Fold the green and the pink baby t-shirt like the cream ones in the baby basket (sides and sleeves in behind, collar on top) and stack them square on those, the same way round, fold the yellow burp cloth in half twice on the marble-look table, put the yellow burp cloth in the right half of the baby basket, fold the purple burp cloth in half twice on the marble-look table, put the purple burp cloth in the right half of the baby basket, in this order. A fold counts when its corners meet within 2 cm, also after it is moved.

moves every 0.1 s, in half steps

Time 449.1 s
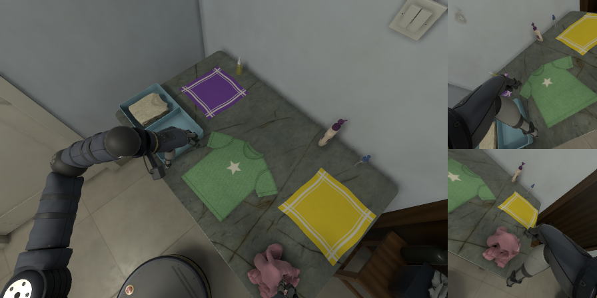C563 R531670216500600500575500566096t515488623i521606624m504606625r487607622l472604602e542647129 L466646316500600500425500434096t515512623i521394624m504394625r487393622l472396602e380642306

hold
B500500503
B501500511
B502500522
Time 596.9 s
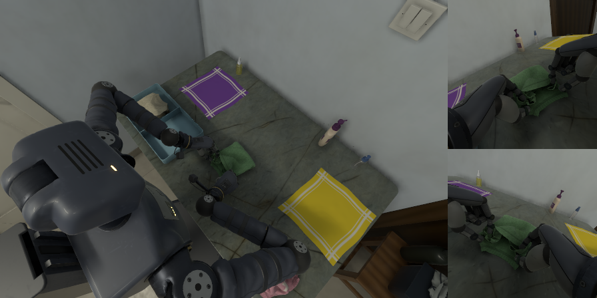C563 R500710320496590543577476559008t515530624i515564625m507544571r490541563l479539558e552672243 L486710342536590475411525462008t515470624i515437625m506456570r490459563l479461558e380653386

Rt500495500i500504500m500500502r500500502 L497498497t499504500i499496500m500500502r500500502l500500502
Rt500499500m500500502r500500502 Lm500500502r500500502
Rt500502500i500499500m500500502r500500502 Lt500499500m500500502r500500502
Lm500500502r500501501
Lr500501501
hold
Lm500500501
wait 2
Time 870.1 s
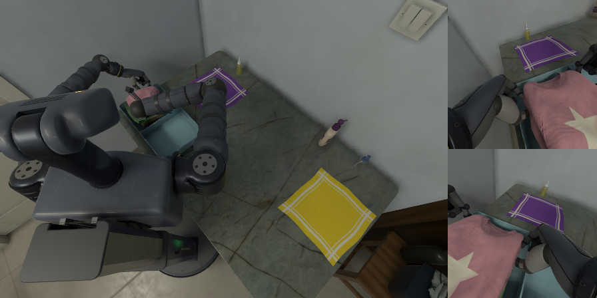C563 R420703404475593528575500566013t515527625i515566625m507543575r490540566l478539559e490640377 L394702436528591468425500434013t515473625i515434625m506457575r490460566l478461560e339648362

R500498500
hold
hold
R500500500
L500500500
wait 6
L501498498
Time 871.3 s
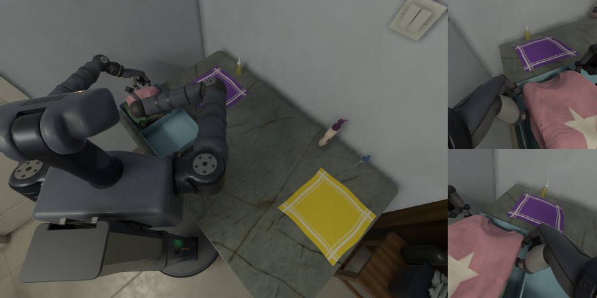C563 R420702404475593528575500566013t515527625i515566625m507543575r490540566l478539559e490640377 L394701435528591468425500434013t515473625i515434625m506457575r490460566l478461560e339648362

L503498497
R497500500 L502498494500502500500
L502498494
L503498497
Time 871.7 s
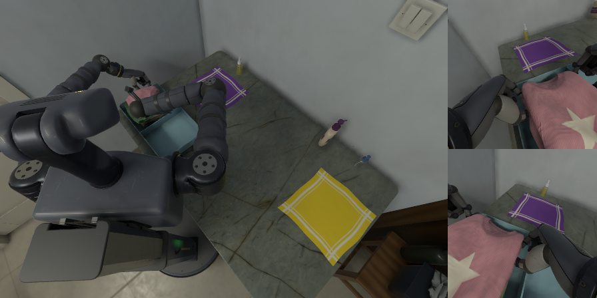C563 R420702404475593528575500566013t515527625i515566625m507543575r490540566l478539559e490640377 L394701434528591468424500435013t515473625i515434625m506457575r490460566l478461560e339648361

R500498500
hold
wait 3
R501500498 L497502503
R504500498 L495502506
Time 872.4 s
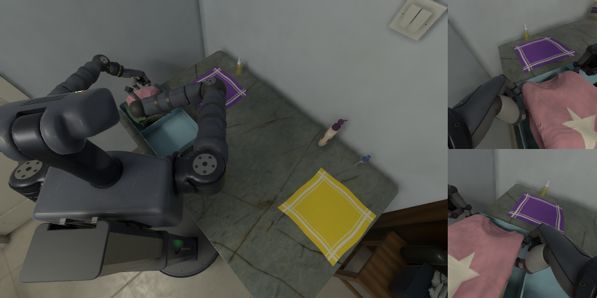C563 R420702404475593528575500566013t515527625i515566625m507543575r490540566l478539559e490640377 L394701435528591468424500435013t515473625i515434625m506457575r490460566l478461560e339648362

R505500497 L492504509
R505500494 L490504512500498500500
R506500492 L486500517
R508498491 L485498518
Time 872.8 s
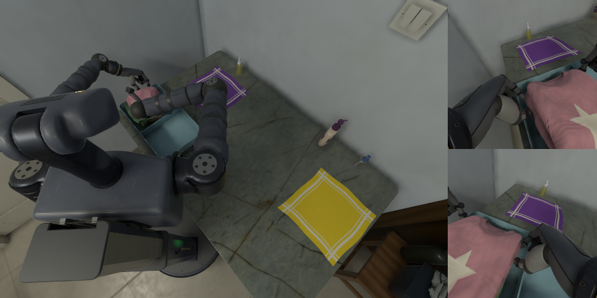C563 R421702403475593528575500566013t515527625i515566625m507543575r490540566l478539559e491640377 L391702438528591468425500434013t515473625i515434625m506457575r490460566l478461560e342648363

R508494491 L485494518
R509490492 L486492517
R505488494 L491488511
R502486494 L495486506
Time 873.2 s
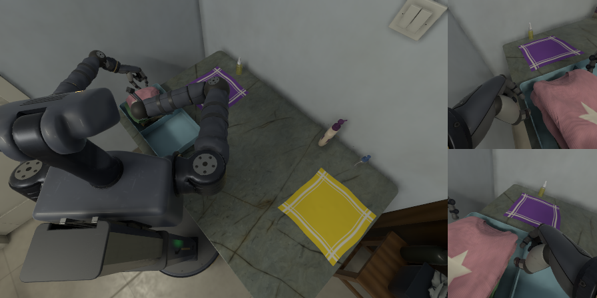C563 R423700401475593528575500566013t515527625i515566625m507543575r490540566l478539559e493639377 L389700441528591468425500434013t515473625i515434625m506457575r490460566l478461560e346647365

R502482494 L496484505
R504482495e499480502 L496482502
R503480497e499480502 L496480502
R500476497e497490500 L496476502
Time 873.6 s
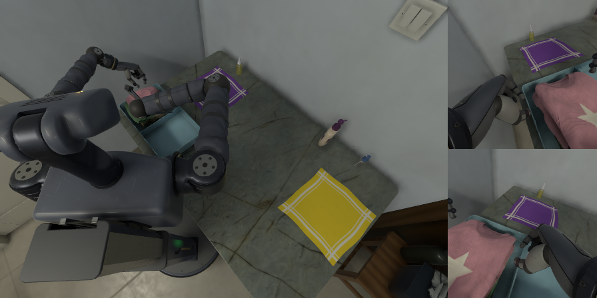C563 R423696400475593528575500566013t515527625i515566625m507543575r490540566l478539559e493636377 L388696442528591468425500434013t515473625i515434625m506457575r490460566l478461560e346645366

R500472497e500490500 L499472502
R501472496e500486500 L497472500
R500472494 L498474499
R498476496 L498474499
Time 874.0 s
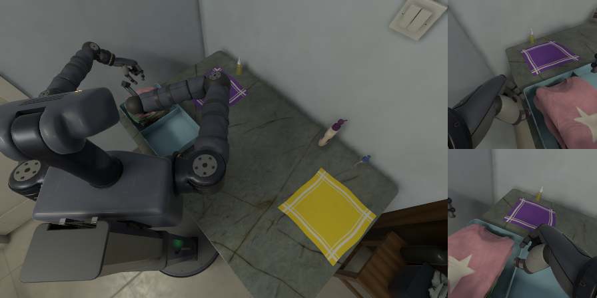C563 R423690399475593528575500566013t515527625i515566625m507543575r490540566l478539559e493633377 L388690442528591468425500434013t515473625i515434625m506457575r490460566l478461560e345642366

R498480499 L497478500
R500486500 L498486499
R500492500 L500494500
L500498500
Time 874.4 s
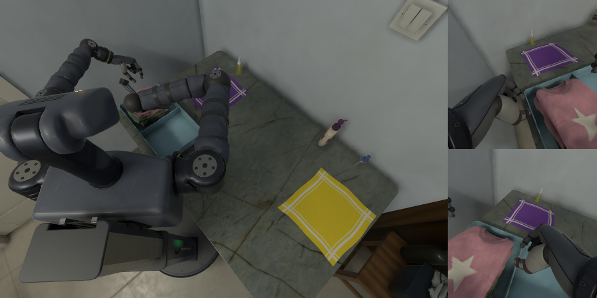C563 R423687399475593528575500566013t515527625i515566625m507543575r490540566l478539559e494632377 L387687442528591468425500434013t515473625i515434625m506457575r490460566l478461560e344641365

hold
hold
R506496502500496497500t500499499i500501500 L501496498499498502500i500499500
R513492506500492497500 L504490495500494503500
R521486510500486497500t500499500 L505482491502490504500
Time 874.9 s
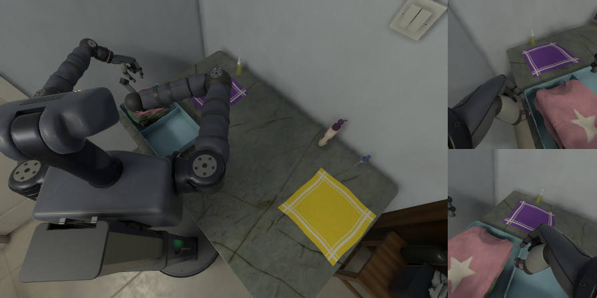C563 R424686400476593527573499568014t515527624i515567625m507543575r490540566l478539559e495631377 L388686442528591469426499432013t515473625i515433625m506457575r490460566l478461560e342640365

R528482510498482496500 L506476487502486504500
R535478514498478496500 L509472484503482505500e451476480
R537476518500474494500 L510474482503480505500
R537480518500474494500e555472484 L511476481503480505500
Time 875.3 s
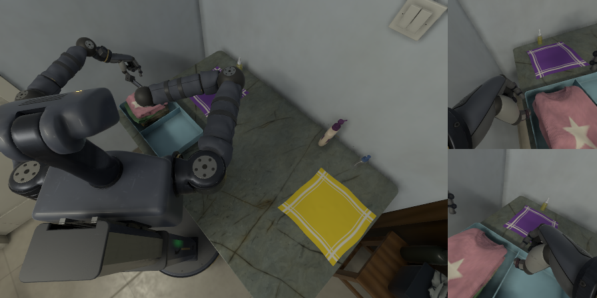C563 R431682403475594522561497579015t515526625i515567625m507543575r490540566l478539559e507626375 L389681438528593474436498423014t515474625i515433625m506457575r490460566l478461560e332636360

R537484518498474493500 L510482482502480507500
R537486518497474495500 L510486482502480507500
R536488520498474496500 L511490481503480505500
R534492518500474494500 L511494481503482505500
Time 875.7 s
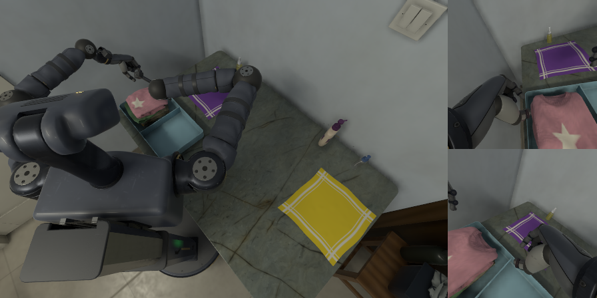C563 R439679407475596516544496590015t515526625i515567625m507543575r490540566l478539559e520622371 L392678435527594480448497414014t515474625i515433625m506457575r490460566l478461560e325631355

R534494518500474494500 L510494479503482505500e482472485
R534494518498474493500 L510496479502480507500
R534492518498476493500 L511494481502480507500
R534492518498476496500 L511496481502480507500
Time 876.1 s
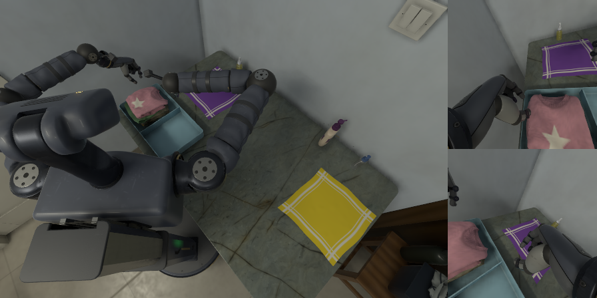C563 R447677411477597510525496597015t515526625i515567625m507543575r490540566l478539559e530621365 L394677430524596486462496408014t515474625i515433625m506457575r490460566l478461560e322625352

R531494519498474496500 L510496479503480505500
R531496519500474494500e535490474 L511496478503480505500
R531496519500474494500 L511496478502480507500
R531494519500474494500 L511498478502480507500
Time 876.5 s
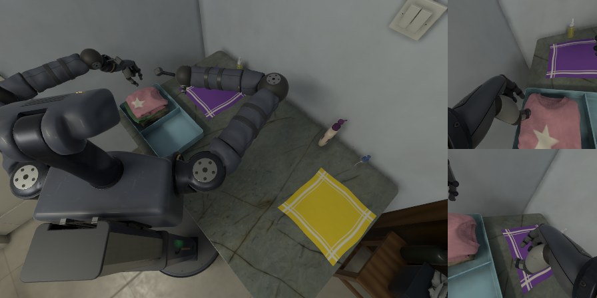C563 R454676415480598505505496600015t515526625i515567625m507543575r490540566l478539559e538620360 L396676426521597492477497403014t515474625i515433625m506457575r490460566l478461560e321621351

R531496519498474493500 L512498479502480507500
R531498519497474495500 L512498479502480507500
R530498517498474496500 L511498478502480507500
R526498516500476494500 L511498478502482507500
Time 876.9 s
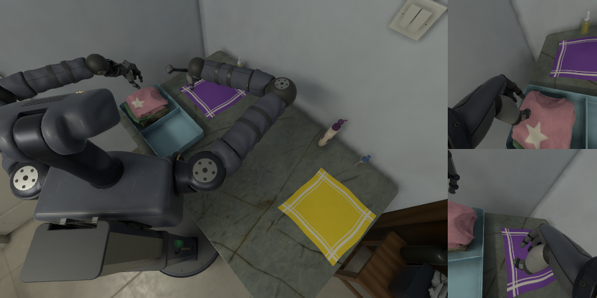C563 R461676419483599499485498599015t515526625i515567625m507543575r490540566l478539559e543620355 L398676421517599497492498400014t515474625i515433625m506457575r490460566l478461560e322618351

R521498515500480494500 L510500482502484504500e510486506
R515500510500486497500 L506500487500488503500e509486505
R510500506500490497500 L503500490500492503500
L502500494
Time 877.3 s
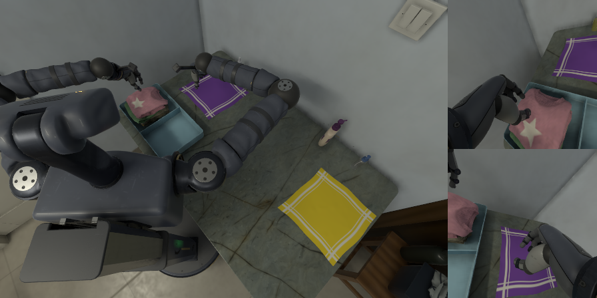C563 R465676421487599497473499596015t515526625i515567625m507543575r490540566l478539559e545620354 L400676418514599500502500400014t515474625i515433625m506457575r490460566l478461560e324615352

R502498501
hold
R500500500
B500500501
B498500508
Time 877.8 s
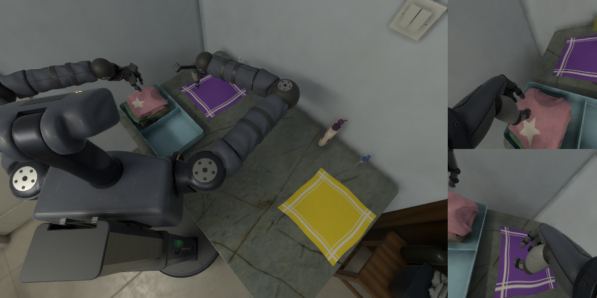C563 R465675422487599497472499596015t515526625i515567625m507543575r490540566l478539559e545620354 L400676418514599500502499400014t515474625i515433625m506457575r490460566l478461560e324615352

B494500521
B491500537
R494496498 L495498496 B488499551
R494498498500498500500 L494498498 B485499561
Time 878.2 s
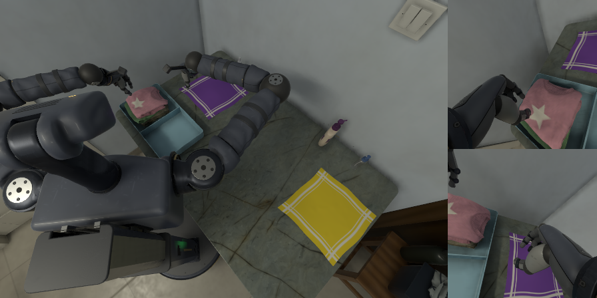C563 R450676421487599496463499593015t515526625i515567625m507543575r490540566l478539559e536620362 L386676410514599501512499401014t515474625i515433625m506457575r490460566l478461560e317615337

R496500499 B483499566
L500498497 B482499569
B482499570
B483499566
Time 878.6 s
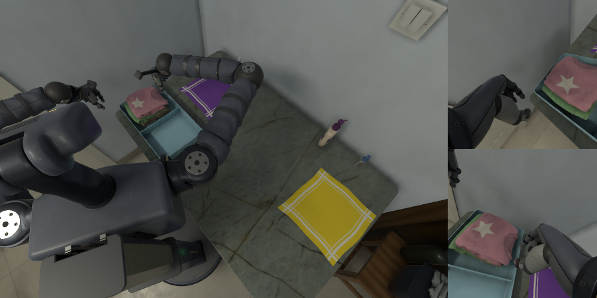C563 R420676413489599493443499582015t515526625i515567625m507543575r490540566l478539559e517620374 L359675389514599504533499406014t515474625i515433625m506457575r490460566l478461560e307615303

B485499558
B488499548
B491500536
R503500503 L503502503 B494500521
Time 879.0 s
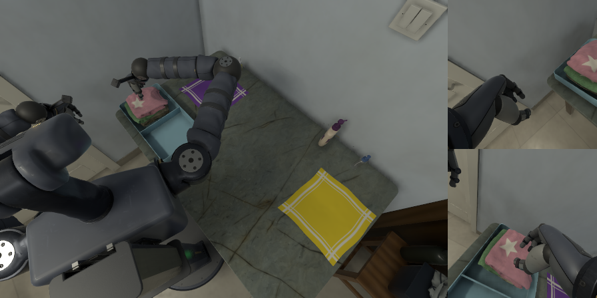C563 R399675404490599491431499573015t515526625i515567625m507543575r490540566l478539559e501620380 L343675371513599506547500412014t515474625i515433625m506457575r490460566l478461560e305615278

R503500503 B496500507
R506500502500502500500 L505500504 B490500500
R504500501 B478500499
B464500499
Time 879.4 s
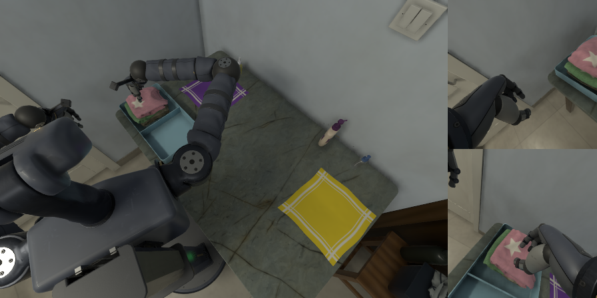C563 R400676400490599491431500572015t515526625i515567625m507543575r490540566l478539559e503620376 L344676367513599506548499412014t515474625i515433625m506457575r490460566l478461560e308615272

B452500500
B445500500
B442500500
B442500499
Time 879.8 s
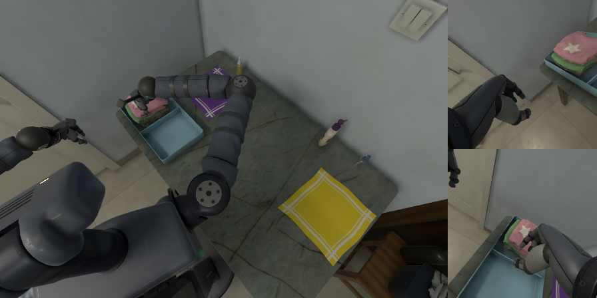C563 R412675379490599491431499572015t515526625i515567625m507543575r490540566l478539559e514620356 L356675345513599506548500412014t515474625i515433625m506457575r490460566l478461560e319615252

B447500500
B455500500
B466500500
B479500500
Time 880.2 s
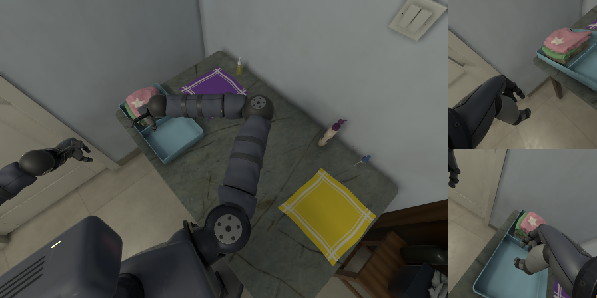C563 R423675361490599492431499572015t515526625i515567625m507543575r490540566l478539559e525620339 L367675327512599507548500412014t515474625i515433625m506457575r490460566l478461560e330615235

B493500499
B500500495
L496504505 B501500489
B501500482
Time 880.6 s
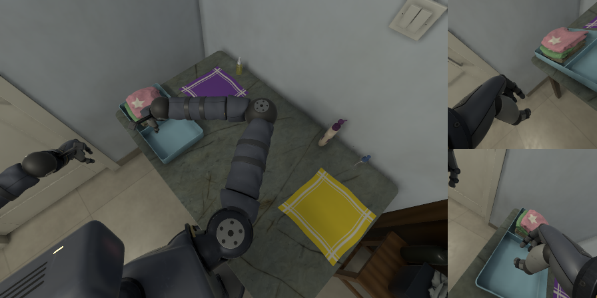C563 R425676361490599491432500574015t515526625i515567625m507543575r490540566l478539559e528620336 L369676328513599506547499411014t515474625i515433625m506457575r490460566l478461560e331615235

B500500475
L504498501 B500500468
R502502501 B500500461
B500500456
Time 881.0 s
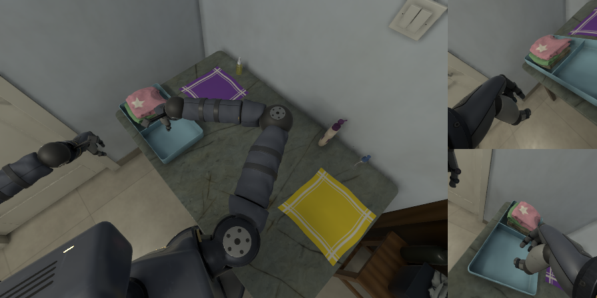C563 R440675363489599493440499580015t515526625i515567625m507543575r490540566l478539559e539620329 L380676337513599505538499407014t515474625i515433625m506457575r490460566l478461560e334615248

R503500500 B500500450
B500500445
B500500440
B500500435
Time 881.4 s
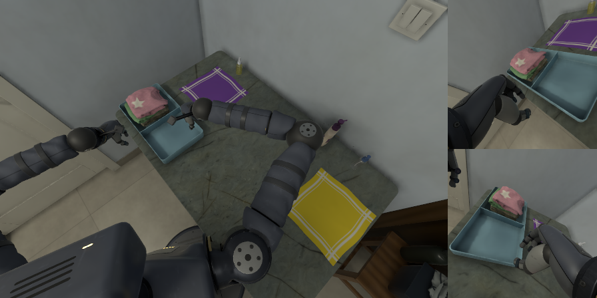C563 R465675365488599494454499589015t515526625i515567625m507543575r490540566l478539559e557620315 L402676349514599502522499402014t515474625i515433625m506457575r490460566l478461560e341615269

R502500501 B500500431
L503500500 B500500428
B500500425
B500500422
